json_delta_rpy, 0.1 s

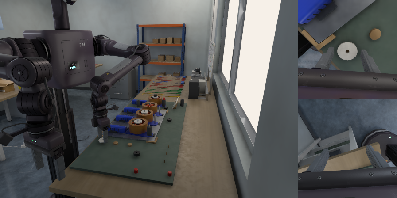R 441 -424 178, 0 0 -100, -100 0 0, 84. L 278 -31 37, 0 0 -100, 90 -43 0, 60. Base. Camera 920 -697 551, -46 83 -32, 88 48 -1

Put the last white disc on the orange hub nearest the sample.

{"left": {"position": {"x": -0.3, "y": 0.4, "z": -1.1}}}
